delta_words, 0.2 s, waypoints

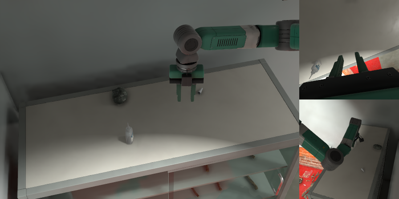R 87 974 891, 0 98 -19, 100 0 -4, 34. Base. Camera 1100, -3 74 67, 100 4 0

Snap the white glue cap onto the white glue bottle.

R right 40 down 21 away 78 tipnear 14 cw 11 tipleft 2 B500500500
